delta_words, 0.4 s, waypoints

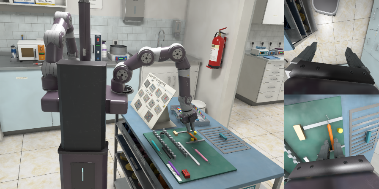R 349 714 1294, 30 95 8, 89 -31 33, 18. L -439 576 1591, 0 100 0, -100 0 -7, 94. Base. Camera 776, 2 36 93, 100 -7 0

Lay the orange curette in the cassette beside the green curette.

R right 10 down 31 away 1 tipaway 0 L right 0 B500500500
